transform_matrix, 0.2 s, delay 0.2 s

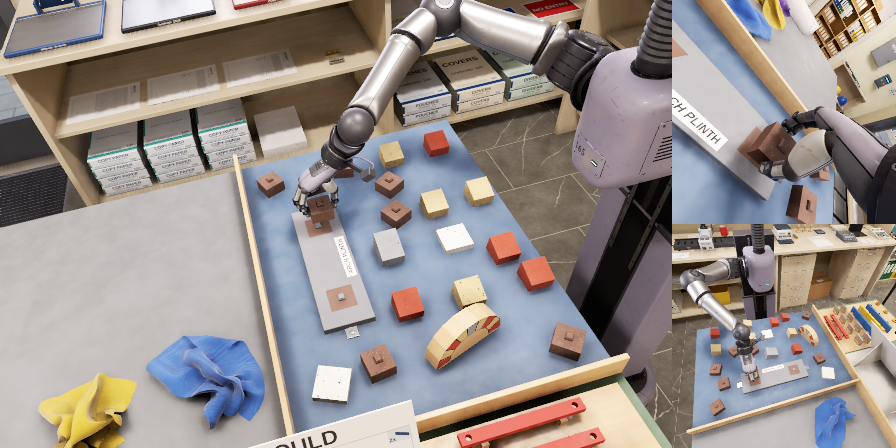R 614 -160 71, 0 0 -100, 100 0 0, 43, tips 13 10 105, 20 65 105, 6 65 105, -8 35 47. Base. Camera 699 637 868, -10 -68 -73, -96 25 -10
matrix: 0.005 1.000 -0.001 0.614 1.000 -0.005 -0.004 -0.160 -0.005 -0.001 -1.000 0.071; gripper: 0.043; thumb: 0.013 0.010 0.105; index: 0.020 0.065 0.105; middle: 0.006 0.065 0.105; ring: -0.008 0.035 0.047
base: 0.000 0.000 0.000

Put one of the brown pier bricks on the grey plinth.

matrix: 0.004 1.000 0.000 0.627 1.000 -0.004 -0.001 -0.159 -0.001 0.000 -1.000 0.060; gripper: 0.028; thumb: 0.014 0.033 0.100; index: 0.019 0.054 0.103; middle: 0.005 0.054 0.102
